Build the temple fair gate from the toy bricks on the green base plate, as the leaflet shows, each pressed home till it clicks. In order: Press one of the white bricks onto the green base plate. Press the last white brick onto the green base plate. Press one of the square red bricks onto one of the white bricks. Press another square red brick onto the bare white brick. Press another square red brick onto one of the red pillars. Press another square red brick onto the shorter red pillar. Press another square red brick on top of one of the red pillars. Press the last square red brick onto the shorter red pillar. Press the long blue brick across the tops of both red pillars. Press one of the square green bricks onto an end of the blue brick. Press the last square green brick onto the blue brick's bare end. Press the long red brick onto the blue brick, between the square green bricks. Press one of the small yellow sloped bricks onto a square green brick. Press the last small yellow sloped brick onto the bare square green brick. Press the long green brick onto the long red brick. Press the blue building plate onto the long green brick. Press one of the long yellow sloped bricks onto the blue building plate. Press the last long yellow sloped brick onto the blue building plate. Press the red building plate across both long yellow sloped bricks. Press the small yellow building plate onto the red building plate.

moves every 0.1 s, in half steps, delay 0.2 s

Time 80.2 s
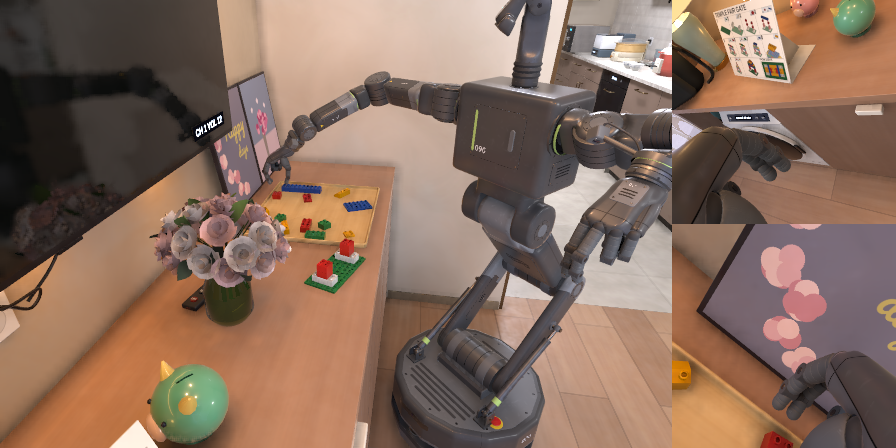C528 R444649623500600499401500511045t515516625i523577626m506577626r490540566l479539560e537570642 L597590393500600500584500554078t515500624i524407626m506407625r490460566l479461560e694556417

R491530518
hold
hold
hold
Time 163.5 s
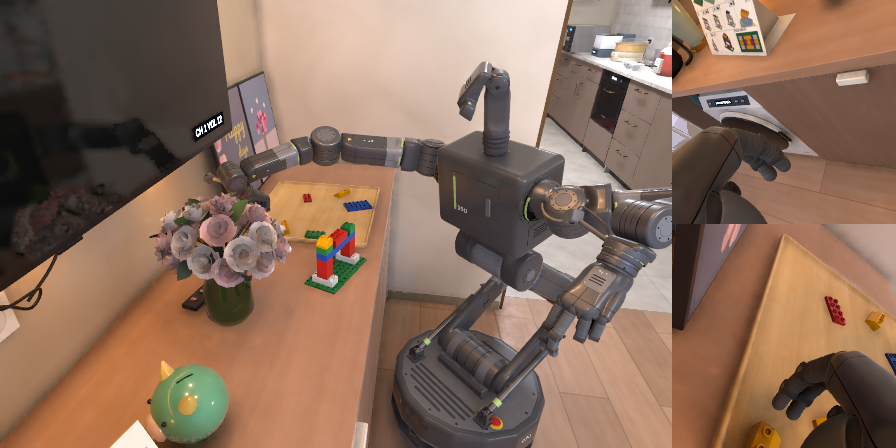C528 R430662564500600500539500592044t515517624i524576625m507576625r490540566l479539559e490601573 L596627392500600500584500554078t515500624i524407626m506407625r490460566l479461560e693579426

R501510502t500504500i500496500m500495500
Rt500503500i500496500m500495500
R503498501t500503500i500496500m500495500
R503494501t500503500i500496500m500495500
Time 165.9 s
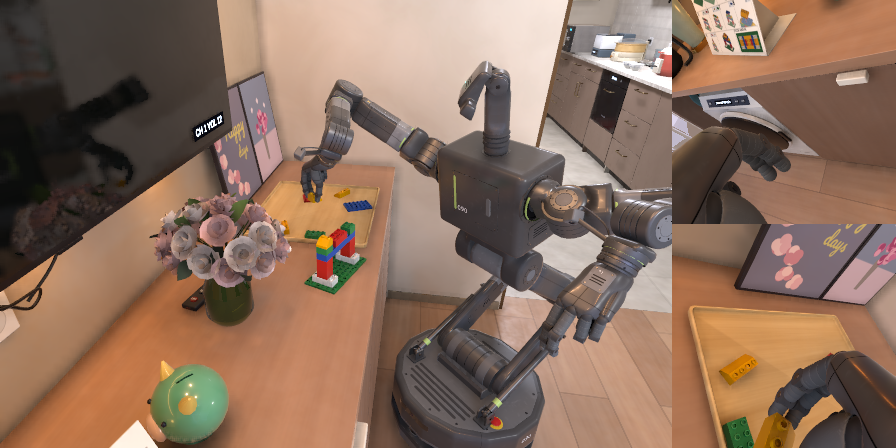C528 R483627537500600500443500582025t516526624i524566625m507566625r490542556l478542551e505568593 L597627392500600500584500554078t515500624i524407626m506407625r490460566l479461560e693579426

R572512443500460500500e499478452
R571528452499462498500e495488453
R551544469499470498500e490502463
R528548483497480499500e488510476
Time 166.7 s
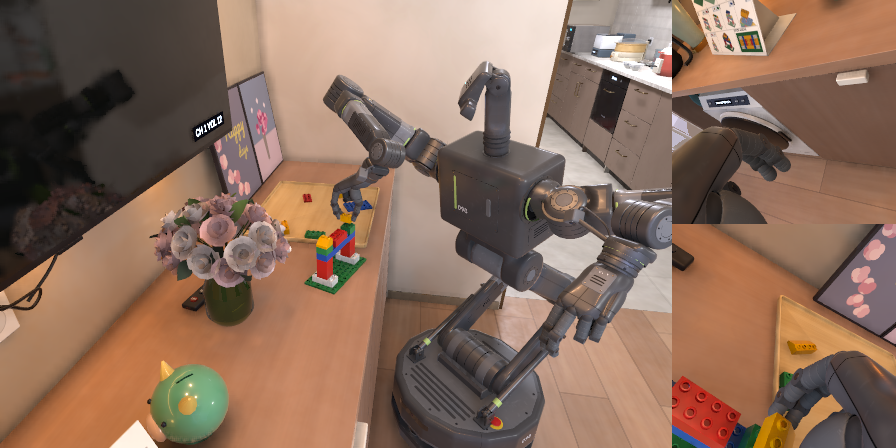C528 R506635520500600500413500550025t516526624i524566625m507566625r490542556l478542551e504564577 L597627392500600500584500554078t515500624i524407626m506407625r490460566l479461560e693579426

R500508500504498499500
R499514498506496500500
R499514498506498500500
R500508500
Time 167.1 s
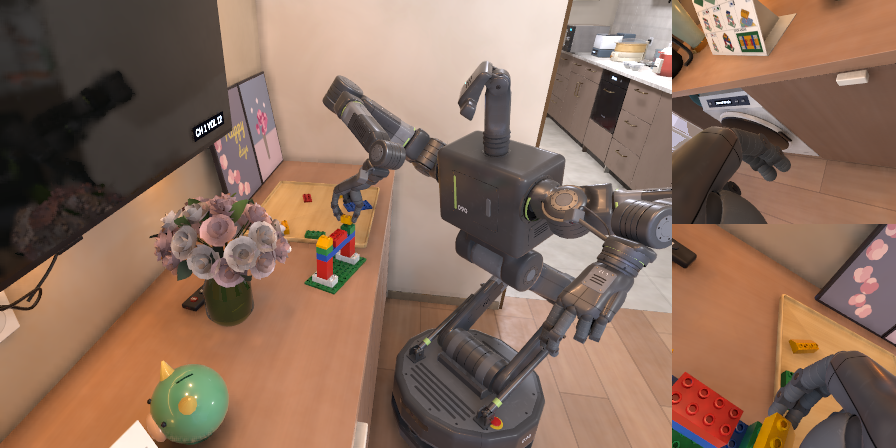C528 R506636519500600502413499549025t516526624i524566625m507566625r490542556l478542551e503564577 L597627392500600500584500554078t515500624i524407626m506407625r490460566l479461560e693579426

R503504501
R503502501
R500502500
R496502501
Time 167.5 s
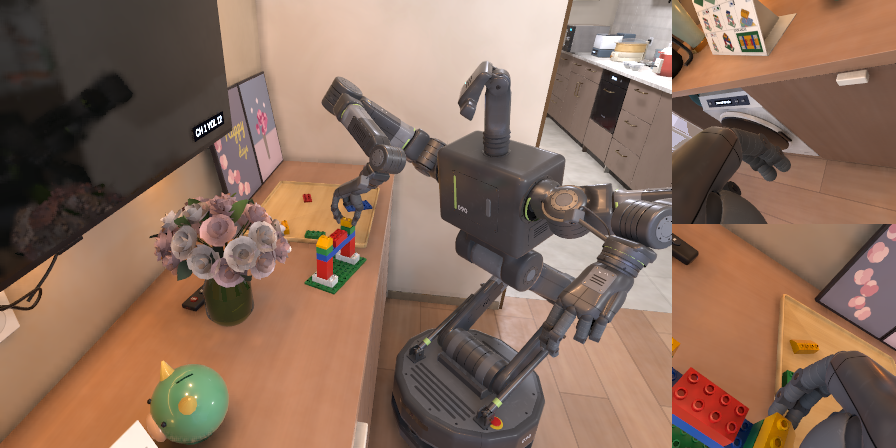C528 R506637519500600504413498549025t516526624i524566625m507566625r490542556l478542551e503564574 L597627392500600500584500554078t515500624i524407626m506407625r490460566l479461560e693579426

R495502504
R496502506
R500504506
R504504505
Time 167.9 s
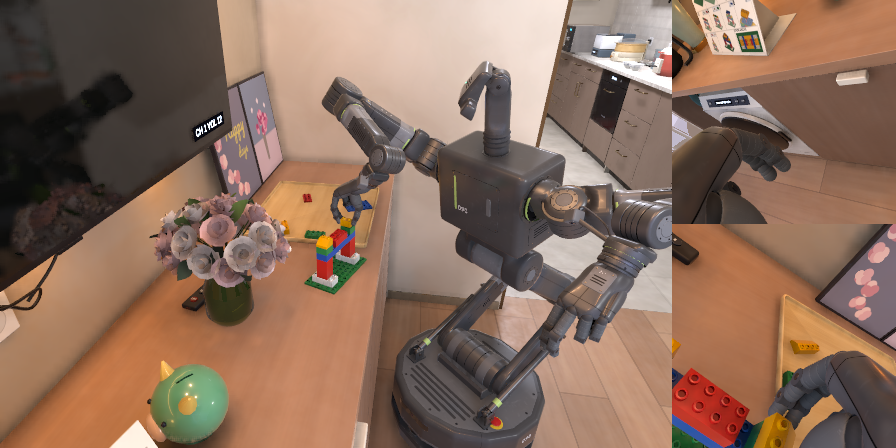C528 R506637519500600504413498549025t515526624i524566625m506566625r490542556l478542551e503565574 L597627392500600500584500554078t515500624i524407626m506407625r490460566l479461560e693579426

R503504503
R501508502
R501516502
R501524502
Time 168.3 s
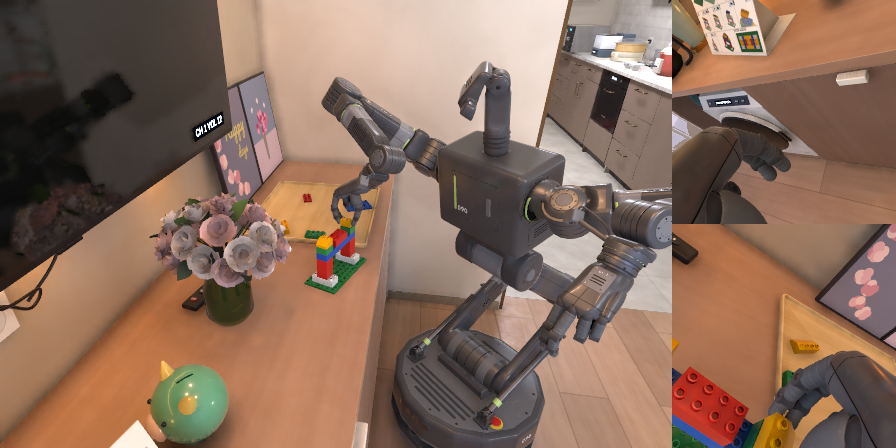C528 R506637519500600504413498549025t515526624i524566625m507566625r490542556l478542551e503565575 L597627392500600500584500554078t515500624i524407626m506407625r490460566l479461560e693579426

R499524503
hold
hold
hold
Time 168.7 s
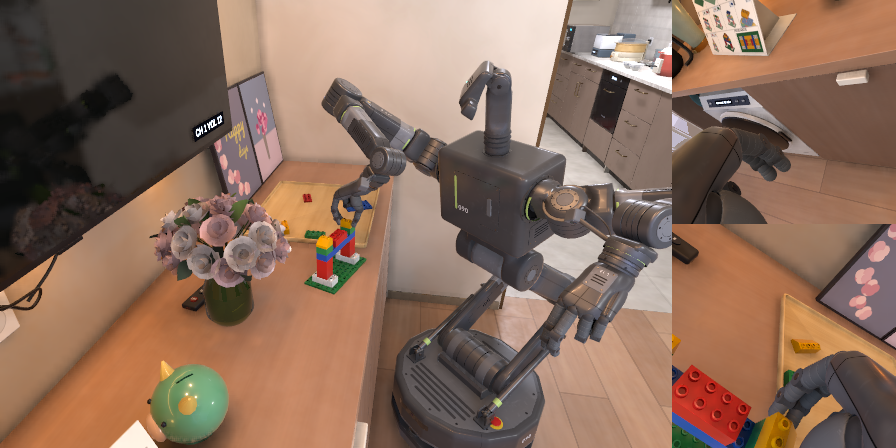C528 R506639519499600503413497549025t515526624i524566625m506566625r490542556l478542551e502565574 L597627392500600500584500554078t515500624i524407626m506407625r490460566l479461560e693579426

R499510503t502518495i499492498m499491497
R501502502t500501500i500500501m500499500
R501502502t500499500i500501500m500501500
R501502502t500499500i500501500m500501500
R501498502t500499500i500502500m500502500
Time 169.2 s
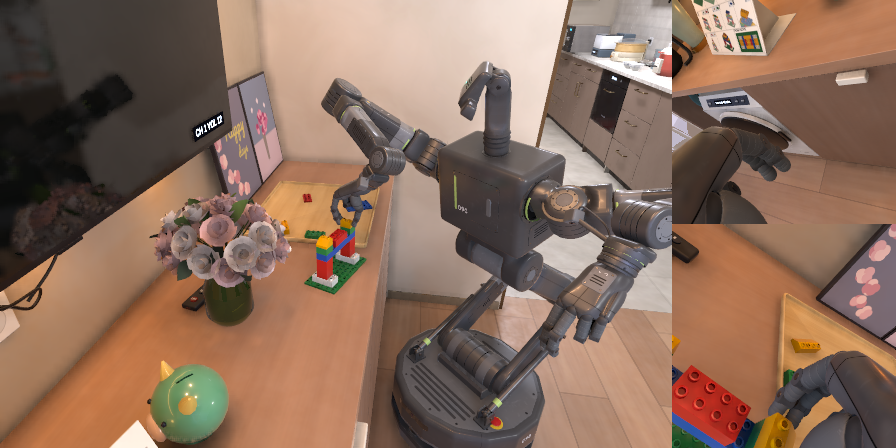C528 R506638519500600504413498549028t515524624i524567626m506567625r490542556l478542551e502566574 L597627392500600500584500554078t515500624i524407626m506407625r490460566l479461560e693579426

R499492503t500498500i500503500m500502500
R496472506500502500500t500492500i500509500m500509500r500500503l500499503
R492452513500508500500t500493500i500507500r500499504
R481446527498520501500t500496500r501497505l501498506e518482536
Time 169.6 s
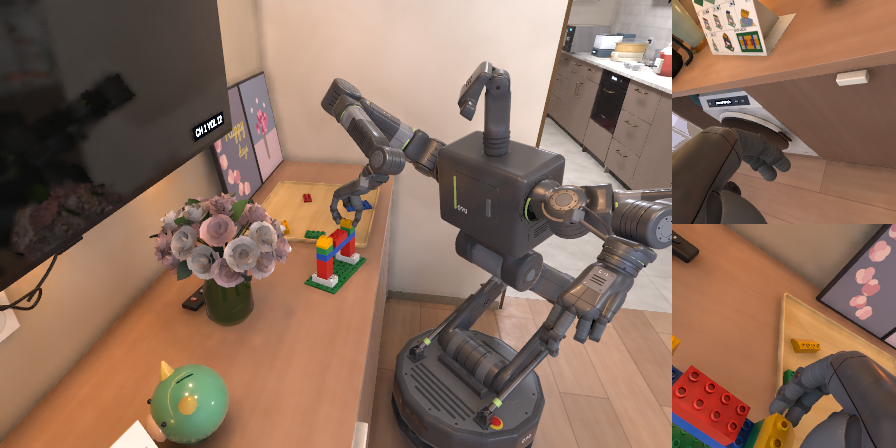C528 R506638519500600504413498549033t515522624i524570626m506570625r490542556l478542551e502565574 L597627392500600500584500554078t515500624i524407626m506407625r490460566l479461560e693579426

R471454541498532501500m500501500r500499505l500500503e516488543
R462470550500538500500r500500504l500500503
R456484554500540500500r500501503l500500502
R455494556498540501500r500500502
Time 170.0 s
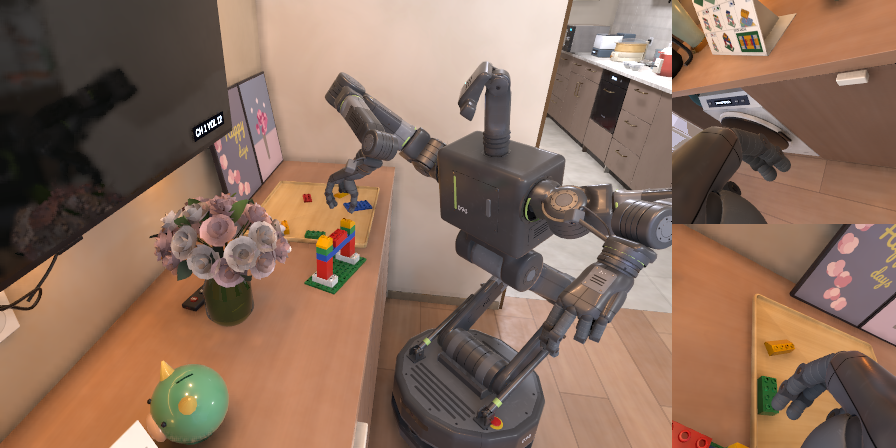C528 R501628525500600503422499562045t515516624i524576626m506577625r490540563l478540556e505563581 L597627392500600500584500554078t515500624i524407626m506407625r490460566l479461560e693579426

R456498558498540501500r500500502
R456500558500538500500l501500501
R456502558500540500500e503518537
R457510556501540502500e504516532
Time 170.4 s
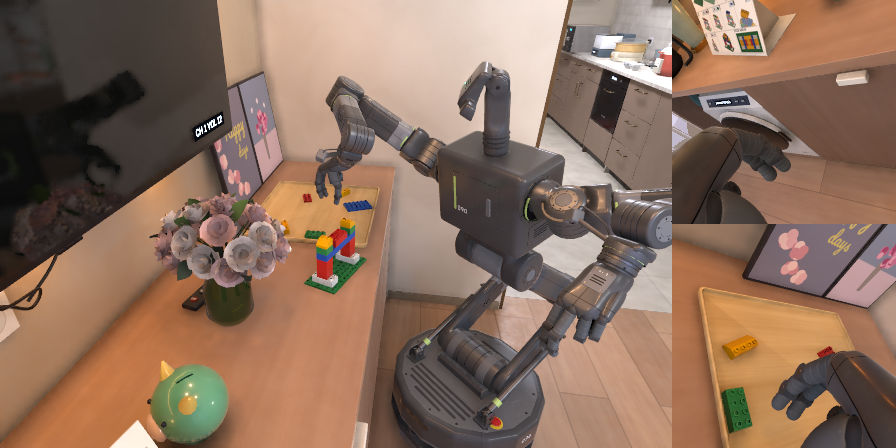C528 R493627536501600502442500581045t515516624i524576626m506577625r490540566l478540558e505566590 L597627392500600500584500554078t515500624i524407626m506407625r490460566l479461560e693579426

R460520553501540502500l500499501e502516525
R466538545501538502500
R474550536499538503500
R484562522499540503500
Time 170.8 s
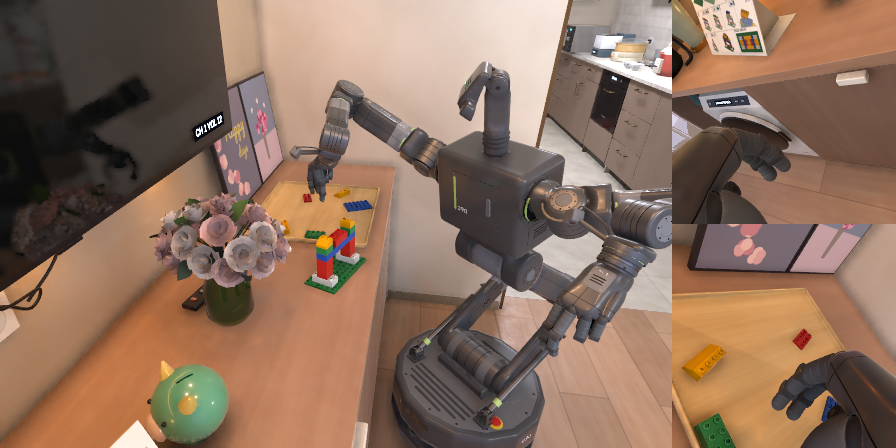C528 R484630547501600501467499594045t515516624i524576626m506577625r490540566l479539559e506570597 L597627392500600500584500554078t515500624i524407626m506407625r490460566l479461560e693579426

R491566511500540500500
R497568505500540500500
R499568503500538500500e482524483
R501566502499530503500e484522484
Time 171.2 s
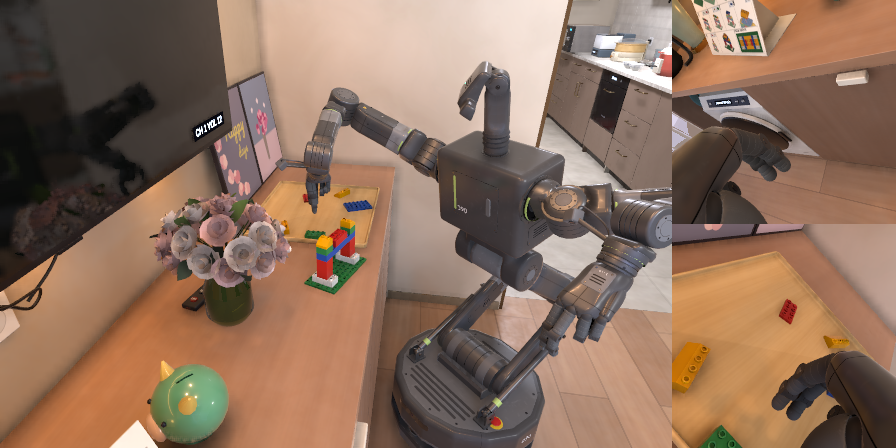C528 R481643551501600501494499600045t515516624i524576626m506577625r490540566l479539560e503576597 L597627392500600500584500554078t515500624i524407626m506407625r490460566l479461560e693579426

R501558502499522503500e487520485
R503534501498512501500e494510494
R500512500e497506497
Re499500498
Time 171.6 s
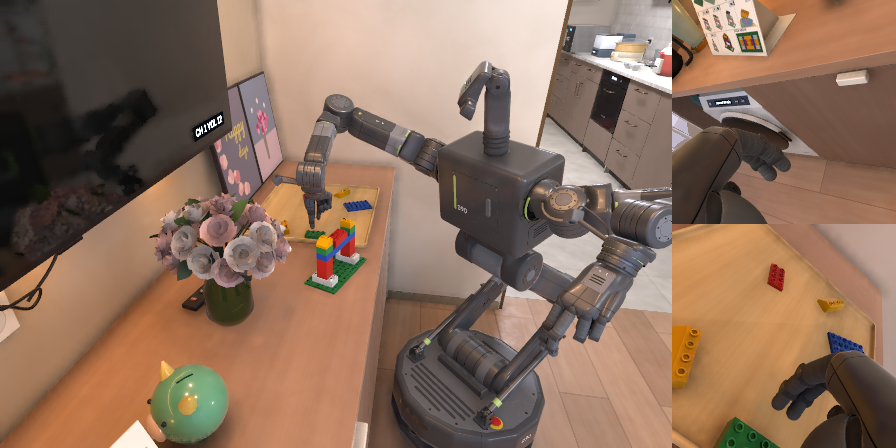C528 R481655552500600500514500599045t515516624i524576626m506577625r490540566l479539560e500581594 L596627392500600500584500554078t515500624i524407626m506407625r490460566l479461560e693579426

R501498502500500500500
hold
R503506501
R503518501
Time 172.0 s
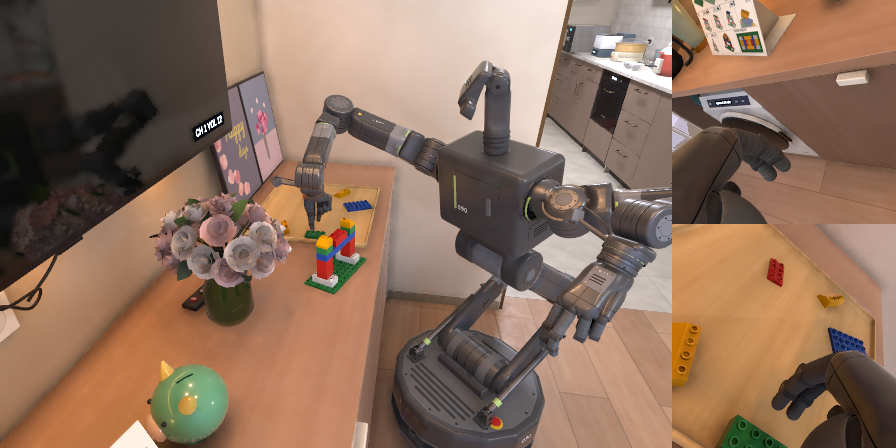C528 R481656551500600500515500599045t515516624i524576626m506577625r490540566l479539560e499581594 L597627392500600500584500554078t515500624i524407626m506407625r490460566l479461560e693579426

R503528501
R503532501
R503528501
R501524502
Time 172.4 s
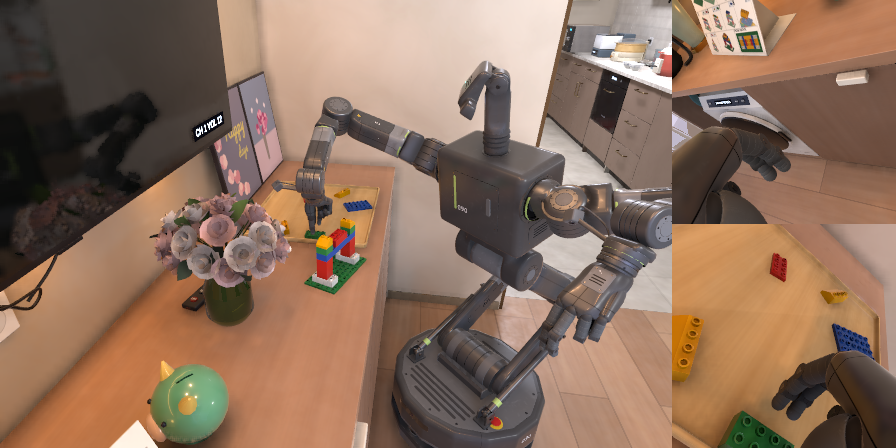C528 R481660551500600500515500599045t515516624i524576626m506577625r490540566l479539560e499583593 L596627392500600500584500554078t515500624i524407626m506407625r490460566l479461560e693579426

R499514504
R502506512
R504500518
R505498522
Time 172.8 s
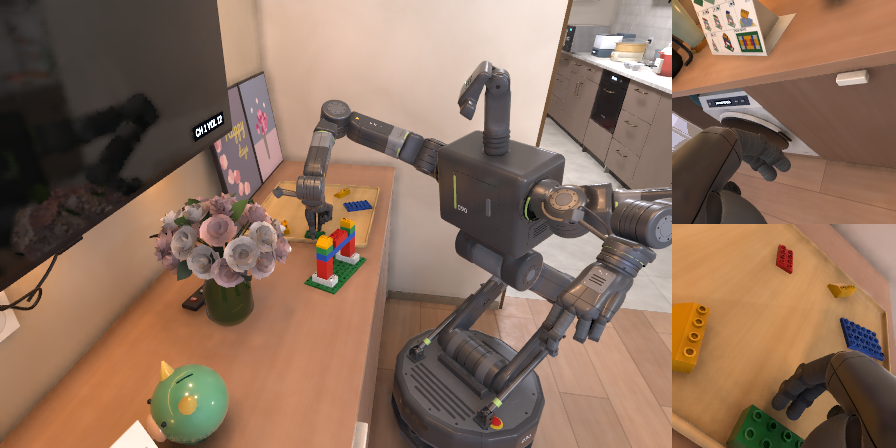C528 R481665552500600500515500599045t515516624i524576626m506577625r490540566l479539560e498585593 L596627392500600500584500554078t515500624i524407626m506407625r490460566l479461560e693579426

R504500518
R501504510
R501508502t500505501i500494500m500495500
R500506500
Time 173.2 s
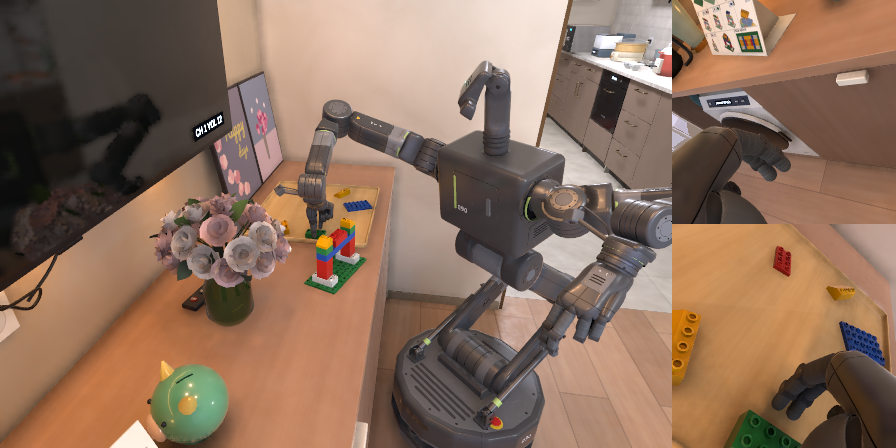C528 R482665555500600500515500599045t515516624i524576626m506577625r490540566l479539560e499586596 L597627392500600500584500554078t515500624i524407626m506407625r490460566l479461560e693579426

Rt500505500i500493500m500495500
Rt500506500i500493500m500495500
Rt500506500i500493500m500495500
Rt500505500i500493500m500495500
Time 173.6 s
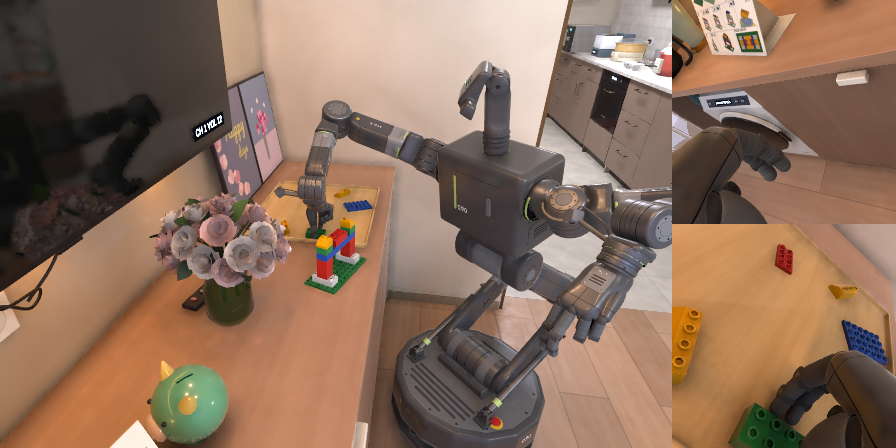C528 R482666555500600500515500599034t515522625i524569626m506571625r490540566l479539560e499586596 L596627392500600500584500554078t515500624i524407626m506407625r490460566l479461560e693579426

R501492502t500500499i500498499m500495500
R501478502t501510498i499494498m500497499
R500474500t502524493i498488496m500492496r500500497l500501498
Rt504536487i497483494m499487493l501500497
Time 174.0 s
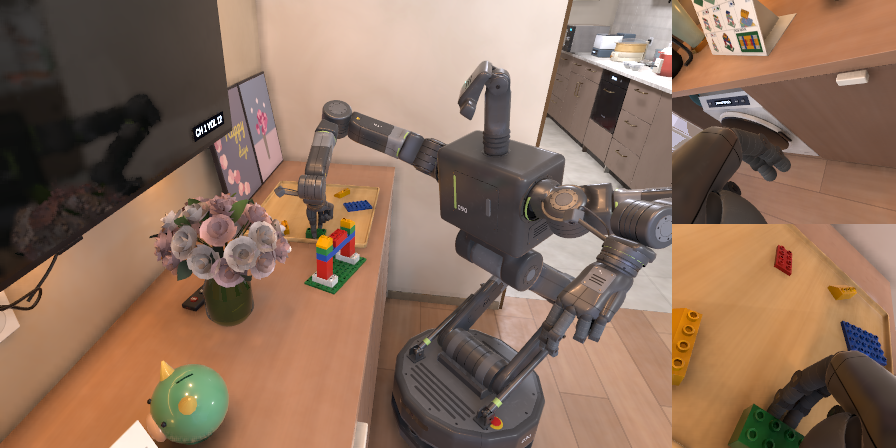C528 R482665555500600500515500599029t515522625i524566626m506566626r490540566l479539560e499586596 L596627392500600500584500554078t515500624i524407626m506407625r490460566l479461560e693579426

R501494502t504538485i497480493m499484493r500500497l501501497
R501498502r500500497l501501498
Rr500500497l501500498
R500498500r500500497l500500498
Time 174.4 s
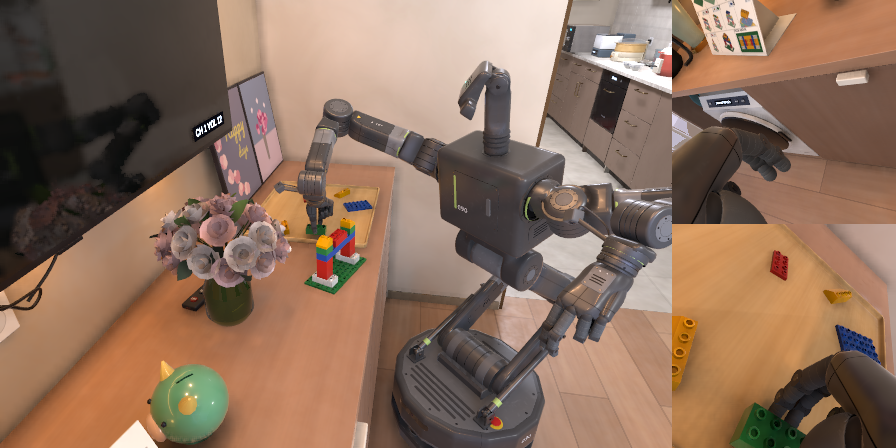C528 R482662555500600500515500599025t514525624i524565626m506566625r490540563l479540556e499585597 L597627392500600500584500554078t515500624i524407626m506407625r490460566l479461560e693579426

R500490500t506536485r500500497l500500498 L501490502
R501476502501500502500e503500510 L503474501499500503500e504482501
R503460501499500503500t506536486r500501497l500501498e507494515 L503458503e508466498
R503448503e509484514 L505448503e508456493
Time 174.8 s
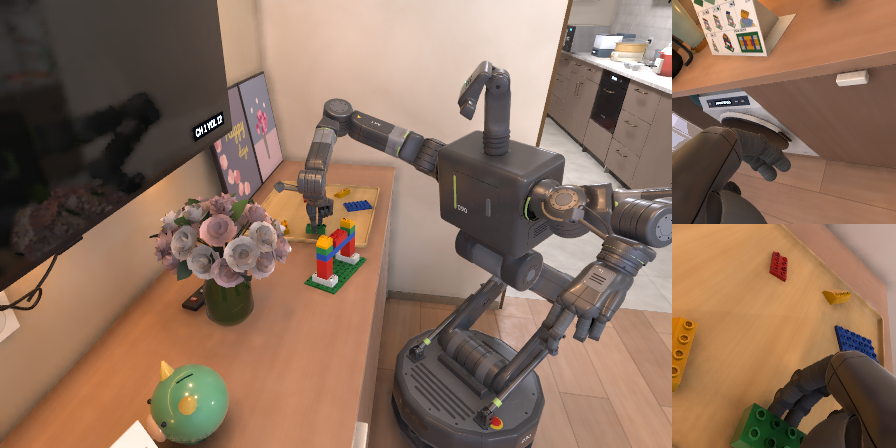C528 R482661555500600500515500599025t514526624i525565626m506566625r490540559l479540554e499585597 L596626392500600500584500554078t515500624i524407626m506407625r490460566l479461560e693579426

R503442501e509480510 L503444503e503458489
R500444500r500501499l500501499e509478508 L500444500e503460489
R500452500e508472504 L498450501e503462489
R499458503e507470502 L500456500e503464491
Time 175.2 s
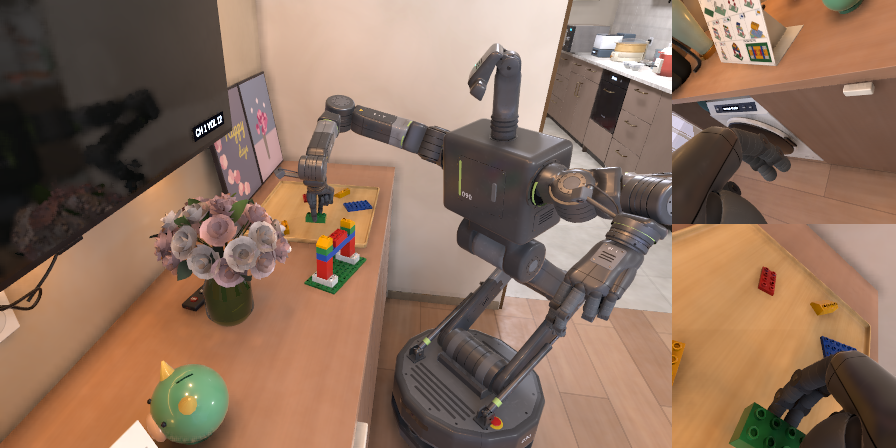C528 R482650555499600499515501599025t515526624i525565626m506566625r490541557l478541552e501582600 L597615393499600500584501554078t515500624i524407626m506407625r490460566l479461560e694572425

R500462500r499501499l500500499e506470500 L500460500e504464492
R500460500e506470500 L500460500e501464491
R500456500e506468500 L498456501e501464491
R500458500e506470500 L498458501e501466491
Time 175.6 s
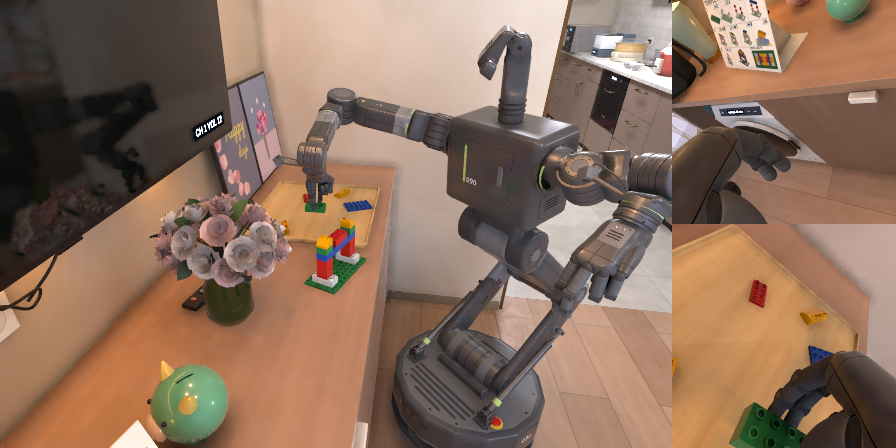C528 R482642556499600499515501599025t515526624i525565626m506566625r490542556l478542551e502576600 L597607392499600500584501554078t515500624i524407626m506407625r490460566l479461560e695564423

R500460500e506472500 L498460501e499466492
R498460501e506474500 L500460500e500466494
R498460501e506472498 L500460500e499466492
R500464500e505466496 L498462501e499464492
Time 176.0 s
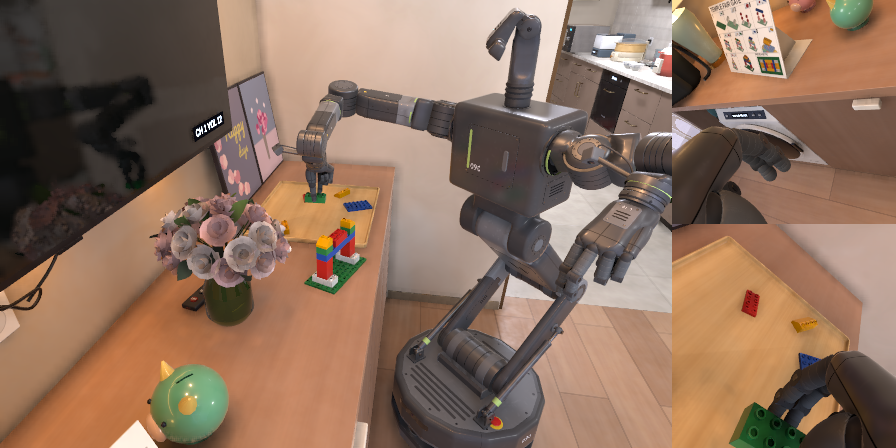C528 R482633556499600499515501599025t515526624i525565626m506566625r490543556l478542551e504570600 L597598392499600500584501554078t515500624i524407626m506407625r490460566l479461560e695557421

R500470500500500500500e504460494 L497468499e497460492
R500482500e503474495 L498480501e496474495
L498492501501500497500e497488497
hold
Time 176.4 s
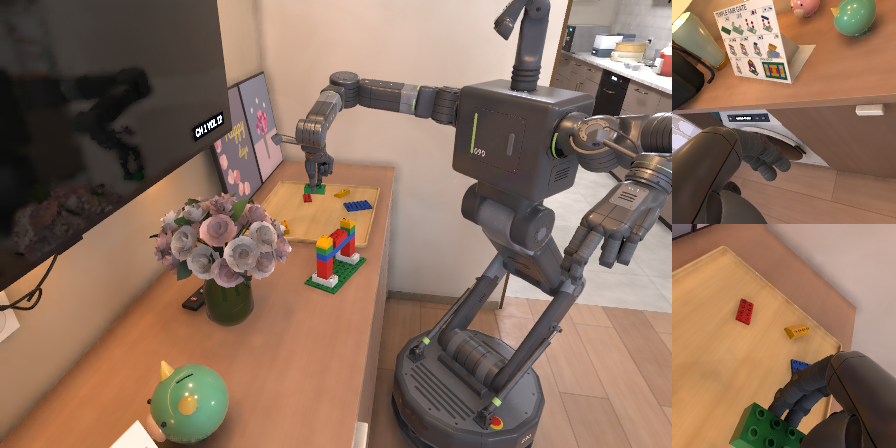C528 R482626555499600500515500599025t515526624i525565626m506566625r490543556l478542551e505563600 L597591392499600500584501554078t515500624i524407626m506407625r490460566l479461560e695550420

L498496501500500500500
R498496501
hold
R500498500
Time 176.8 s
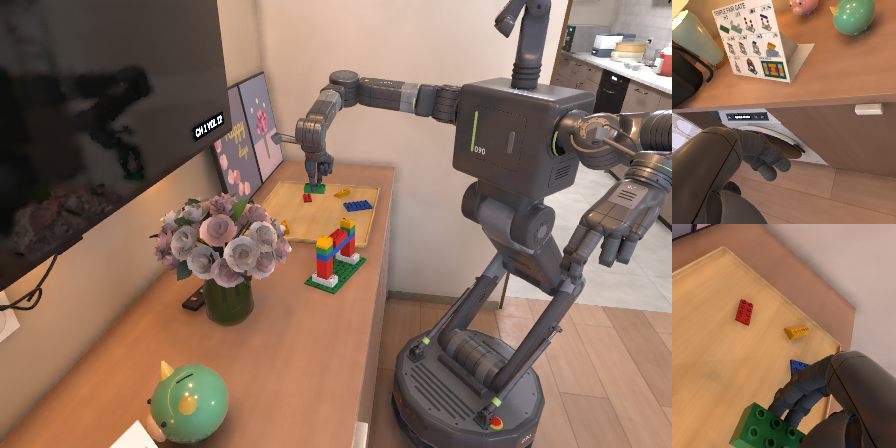C528 R482626555499600500515500599025t515526624i525565626m506566625r490543556l478542551e505562600 L596591392500600500584500554078t515500624i524407626m506407625r490460566l479461560e694548419

R505498484501488497500e496486482 L500498500
R513498462501474497500e492476469 Le500500500
R518496447500464500500e490466457
R520498445500460500500e493462454 Le500510500
